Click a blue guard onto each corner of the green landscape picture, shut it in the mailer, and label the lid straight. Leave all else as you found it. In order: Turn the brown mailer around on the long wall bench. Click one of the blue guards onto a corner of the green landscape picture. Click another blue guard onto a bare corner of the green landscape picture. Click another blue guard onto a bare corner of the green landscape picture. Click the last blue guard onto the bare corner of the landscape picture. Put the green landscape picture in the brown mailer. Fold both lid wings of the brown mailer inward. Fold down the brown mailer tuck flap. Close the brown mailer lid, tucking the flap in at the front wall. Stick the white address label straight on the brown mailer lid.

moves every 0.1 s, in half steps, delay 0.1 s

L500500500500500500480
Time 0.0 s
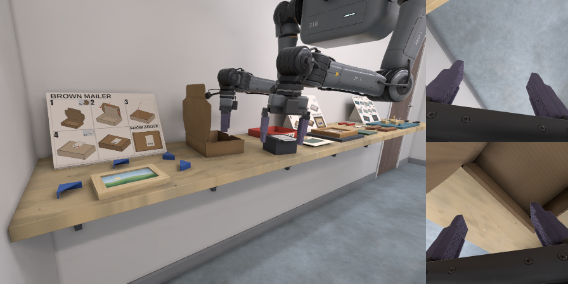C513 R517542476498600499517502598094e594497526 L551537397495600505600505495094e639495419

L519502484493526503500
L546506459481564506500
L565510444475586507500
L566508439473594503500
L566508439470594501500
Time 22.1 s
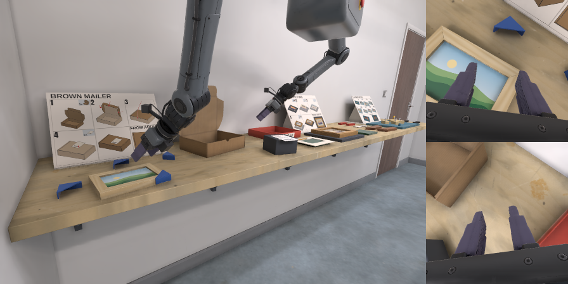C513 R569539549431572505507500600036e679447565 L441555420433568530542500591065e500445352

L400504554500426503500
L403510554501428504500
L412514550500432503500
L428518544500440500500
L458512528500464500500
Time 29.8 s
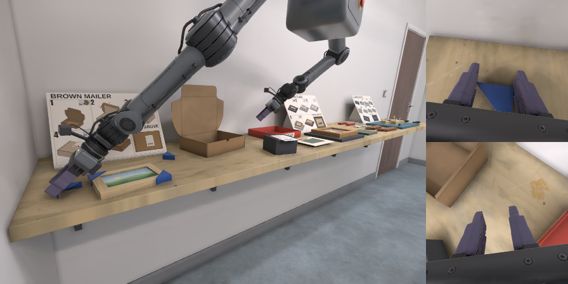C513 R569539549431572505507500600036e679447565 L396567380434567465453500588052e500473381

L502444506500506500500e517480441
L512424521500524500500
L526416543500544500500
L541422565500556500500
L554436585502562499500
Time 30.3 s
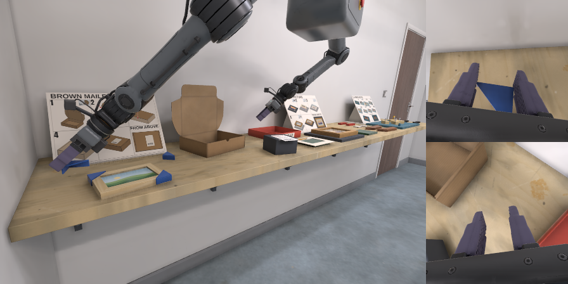C513 R569539549431572505507500600036e678447565 L400549387428567481475500597052e504464362

L567466597502562499500
L574496602502562499500
L578522604502564499500e504490492
L575538601500564500500
L574550597501562502500
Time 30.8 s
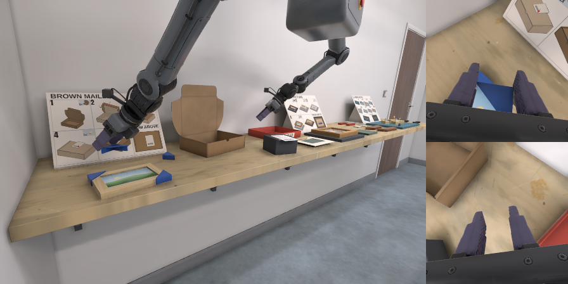C513 R569539549431572505507500600036e679447565 L419545414431568525534500594052e504449350

L573554592503562500500
L570550585502558499500
L564542577500552500500
L540526550500534500500
L516512518
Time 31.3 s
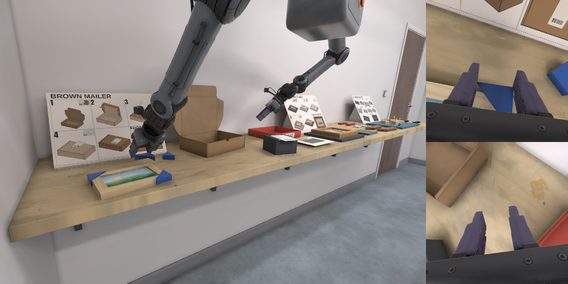C513 R569539549431572505507500600036e678447565 L438558437452567557576500564052e505457356

hold
L499500498
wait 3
L499500498
hold
hold
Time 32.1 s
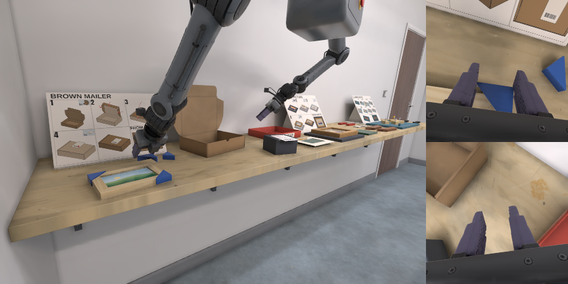C513 R569539549431572505507500600036e678447565 L438559438454567558578500563052e505457357

L499514496
L501526492
L502530493
L501526494
L499518493
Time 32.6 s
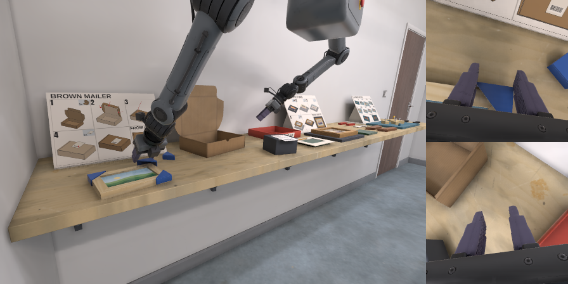C513 R569539549431572505507500600036e678447565 L438563436454567558578500563052e506460358

L501510492
L499508493501500502500
L499510496502500503500
L499516496502500503500
L500520497502500503500
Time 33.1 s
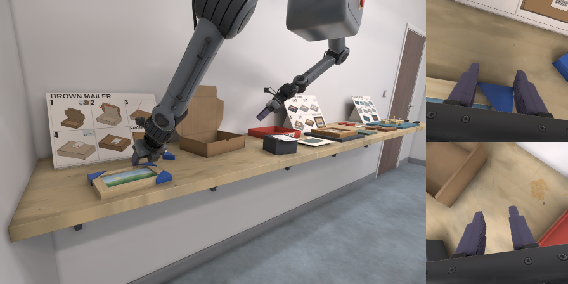C513 R569539549431572505507500600036e678447565 L438566435453566559578499563052e507462359

L502520496
hold
hold
L505510496
L505502496497500500512
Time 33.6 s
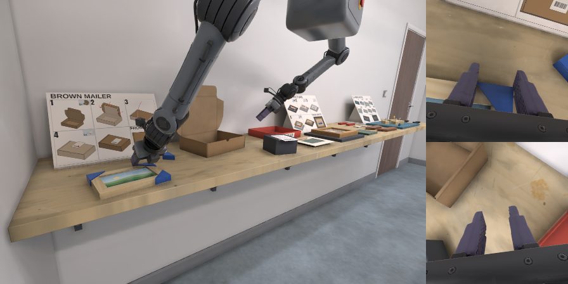C513 R569539549431572505507500600036e678447565 L438566435452563561578499563052e508464360

L503500498
hold
L502500499
hold
hold
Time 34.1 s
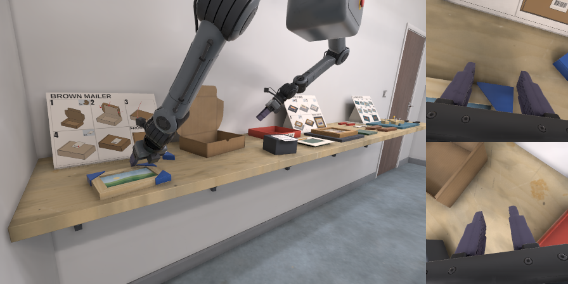C513 R569539549431572505507500600036e678447565 L438566435452564560578500562064e507463359

L500494500
L500468500
L502442509499494498510
L514444543499472498500
L532462582498450497500e534544511
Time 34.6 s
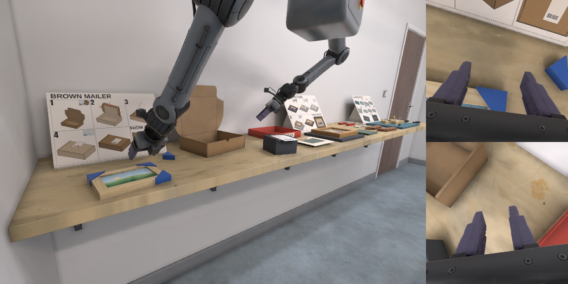C513 R569539548431572505507500600036e678447565 L438557436449565557575500566074e506458356

L545484605499438496500
L543498606498434497500
L541516600498434497500
L540526589499442496500
L529520556499466498500
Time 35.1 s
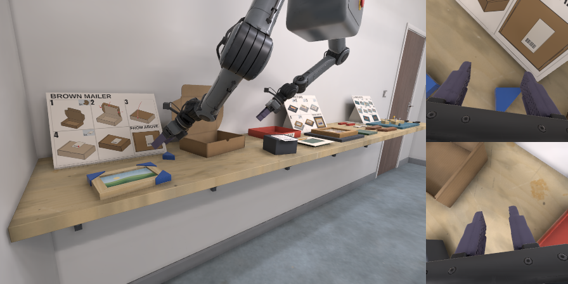C513 R569539549431572505507499600036e679447565 L450556463429568520526499597074e519481374

hold
hold
hold
hold
hold
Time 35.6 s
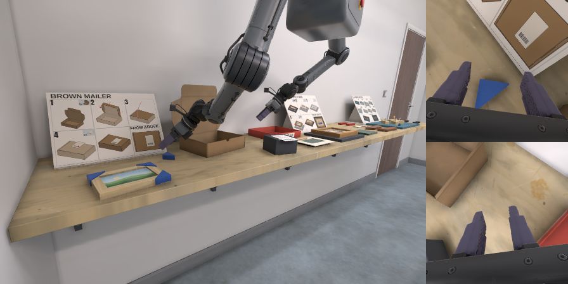C513 R569539549431572505507500600036e679447565 L452558467428568512517500599074e522488386

L501500502
hold
hold
hold
L490524500
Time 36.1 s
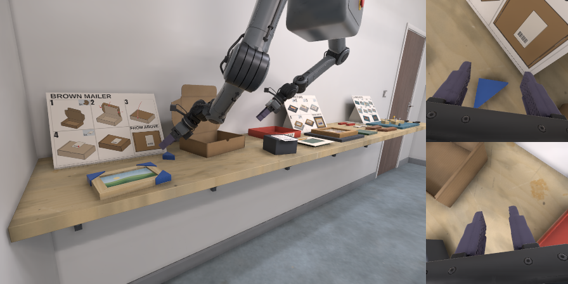C513 R569539549431572505507500600036e679447565 L452558468428568512517500599074e522488386

L481546502
L482544504
L488530504502500499466
L494514499
hold
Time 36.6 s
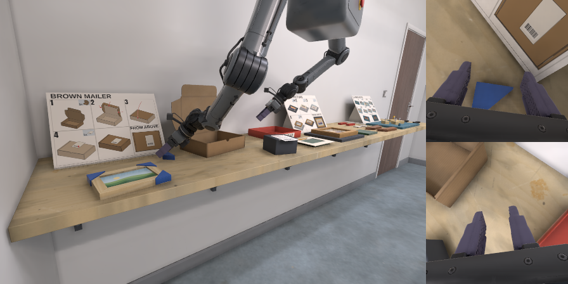C513 R569539549431572505507500600036e679447565 L449567468428568512516499599074e522489391

L500500500
hold
hold
hold
hold
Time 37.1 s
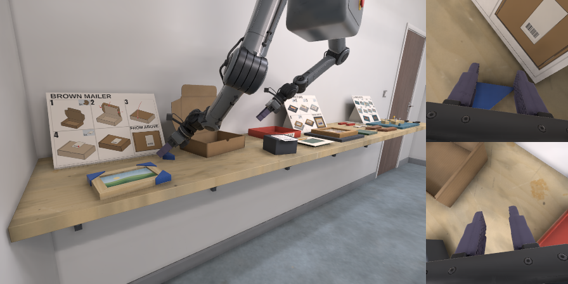C513 R569539549431572505507500600036e679447565 L449567468428568513516499599052e522489391

L500496500
L501470494499498498500
L501446479499494498500
L500444436498484501500
L502454393498474501500e509478434
L496466370500468500500e514474430
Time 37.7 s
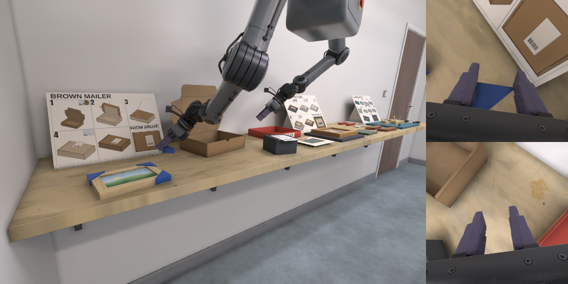C513 R569539549431572505507500600036e678447565 L449558462428568508511500599052e521486384

L484474367500466500500e512472434
L471482367498466501500e511472443
L465490369498468501500e514474450
L461496370500468500500e518478458
L456502374500468500500e520486471
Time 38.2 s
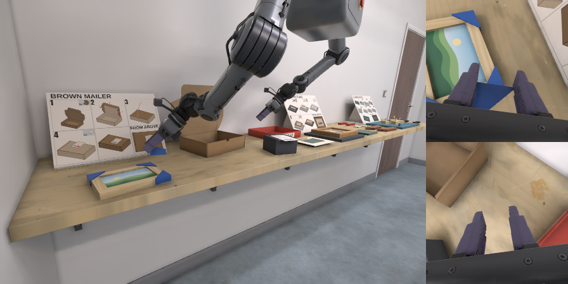C513 R569539549431572505507500600036e679447565 L444551426428568486480500598052e525479366

L453510376500468500500e522496485
L451516378500468500500e518504496
L451520383500470500500e509510508
L451522393500472500500e499512518
L455524405500474500500e489514524
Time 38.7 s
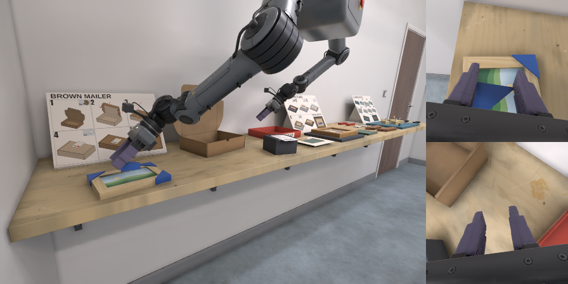C513 R569539549431572505507500600036e679447565 L430554391436568465451500587052e530478363

L461524419500476500500
L477514452500486500500
L493502485
hold
hold
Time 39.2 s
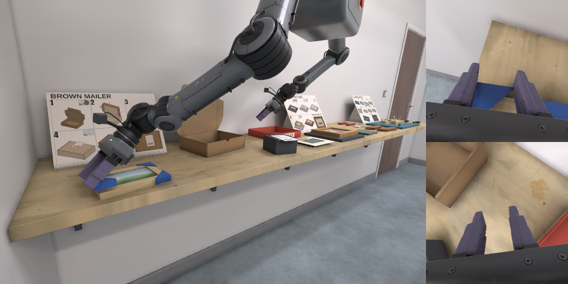C513 R569539549431572505507500600036e678447565 L422559374443569455438500578052e527481368

hold
hold
L501514507
L500526510498500501500
L500530510
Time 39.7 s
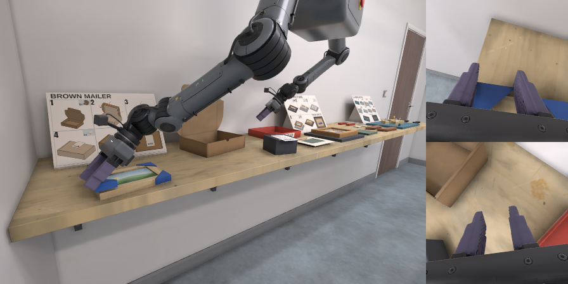C513 R569539549431572505507500600036e678447565 L422561375443568455438500578052e527481368

L501526507
L502518506
L502510509
L499510506498500501500
L500510503
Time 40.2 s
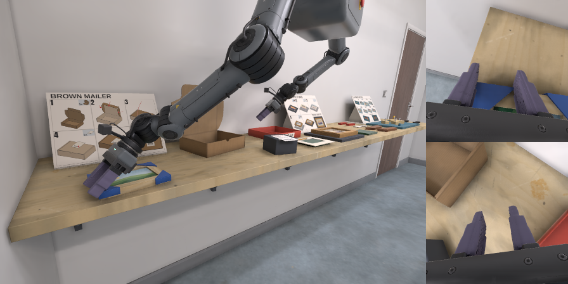C513 R569539549431572505507500600036e678447565 L422566377442568454438500578052e525482372

L501514502498500504500
L501520502498500504500
hold
hold
hold
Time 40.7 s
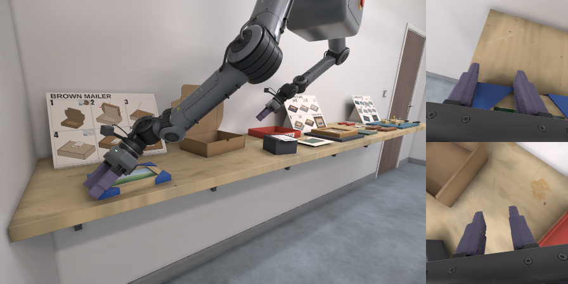C513 R569539548431572505507500600036e678447565 L422566376441565453437500578052e524483373

L501510504
L501500504500500500512
L501498504
hold
hold
L499494498
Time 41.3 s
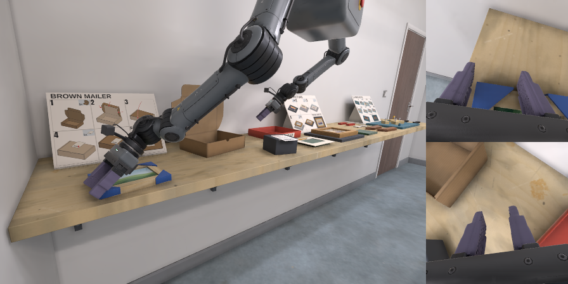C513 R569539549431572505507500600036e679447565 L423566377441565453437500578064e524483373

L500466500
L509440505505502496476e526486462
L544448526524502481500e569500468
L579466552541502468500e612528503
L597492558547504463500e625554561
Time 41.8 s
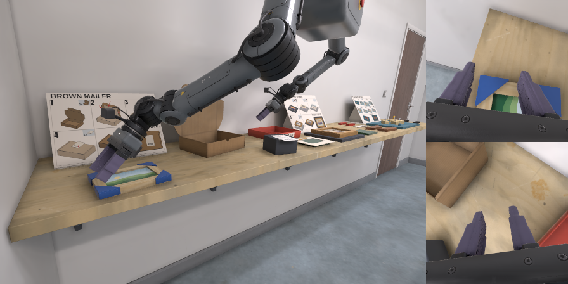C513 R569539548431572505507500600036e678447565 L429556382447576462438496578064e531481367

L600520556549504461500e607564619
L572524540533502474500e562544604
L531514519513502490500e520516545
L502504503503500498500e502504512
L498502501e497502505
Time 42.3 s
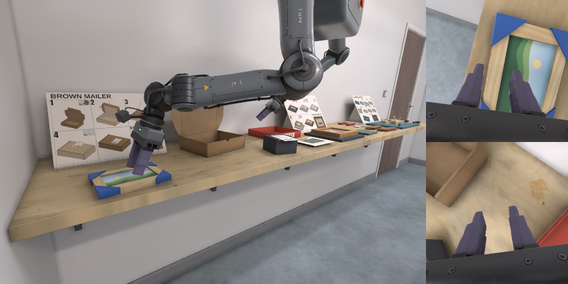C513 R569539549431572505507500600036e679447565 L447558391465593487438488578040e553492385

Le498500501
hold
hold
L497516500500502500500
L496538501
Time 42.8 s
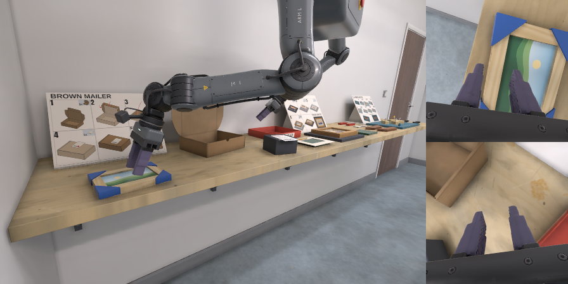C513 R569539549431572505507500600036e678447565 L446558391466593487438488577040e553492386

L494540499
L497530500500502500500
L497524500
L499520498
L499512498
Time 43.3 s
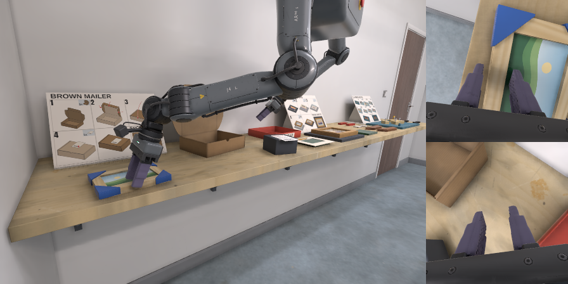C513 R569539549431572505507500600036e678447565 L445567391466593488439488578040e550492384

hold
L500504500
L500504500499500498460
hold
hold
hold
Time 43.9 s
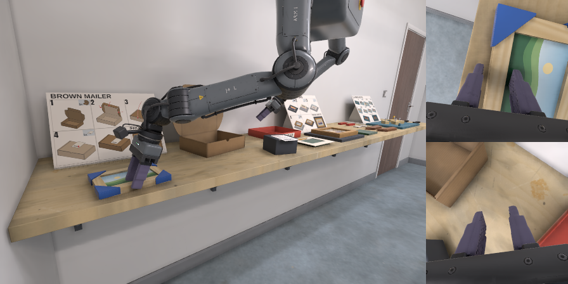C513 R569539549431572505507500600036e678447565 L445568391466593488439488579040e549492384

hold
hold
hold
L504488499
L504466499
L505448509501498502500
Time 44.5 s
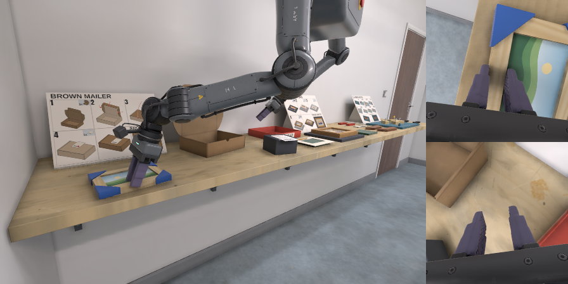C513 R569539549431572505507500600036e678448565 L445567391467593487439489579025e549492384

L510444523e526504517
L527448547
L542452569501498502500
L548460580
L549466581501498502500
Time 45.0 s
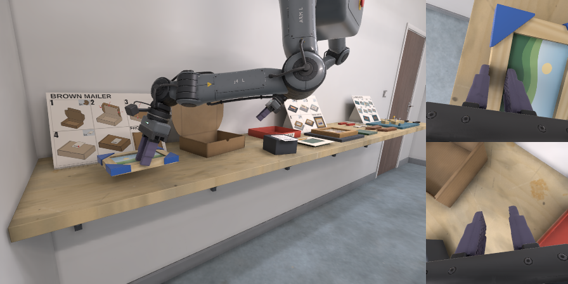C513 R569539549431572505507500600036e678447565 L452553401466593487438488578025e557492385

L549470584
L551474587502498499500
L552480589
L552484589503498500500
L552488589503498500500
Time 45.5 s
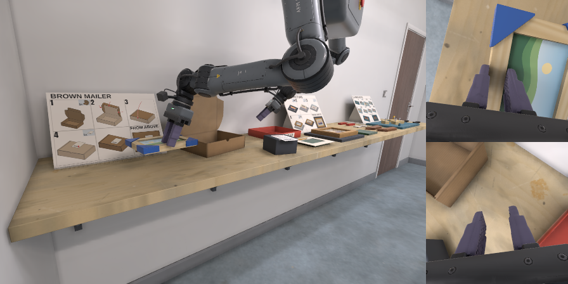C513 R569539549431572505507500600036e678447565 L466546425467593486436489576025e553487373

L554490590503498500500
L554492590
L554494590503498500500
L554498590
L552500591500498500500
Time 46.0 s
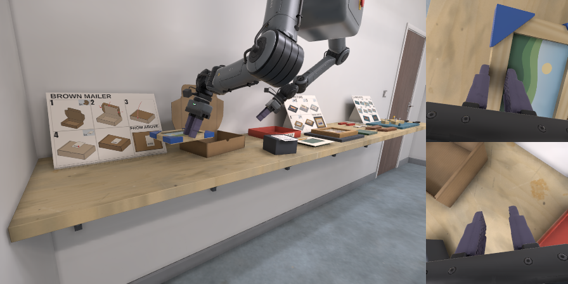C513 R569539549431572505507500600036e678447565 L482543449467593486435488575025e532485372

L552500591500498500500
L552500591503498500500
L554502590503498500500e471514576
L552502589503498500500
L549502584503498500500
